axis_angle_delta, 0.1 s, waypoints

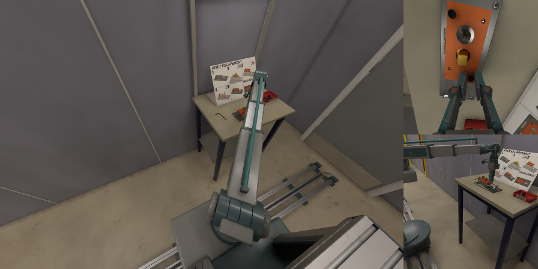R 614 -548 914, 0 0 -100, 97 23 0, 15. Base. Camera 24 137 1558, 58 -27 -77, -43 -90 0

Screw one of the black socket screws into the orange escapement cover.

position: 0.0 0.0 0.1; rotation: 0.00 0.00 -1.00 31.7; gripper: 0.8
base: 0.0 0.0 0.0
